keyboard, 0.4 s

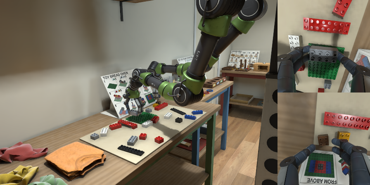R 124 451 1534, -1 100 -2, -44 -2 -90, 39, tips 0 -29 145, 12 27 147, -12 27 147. L -48 441 1207, 2 100 -3, -77 3 63, 58, tips 0 37 145, 12 -38 146, -12 -38 146. Base. Camera 1317, -1 26 97, 100 4 0

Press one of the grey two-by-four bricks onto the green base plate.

L> d1 f25 w17 e1 x15
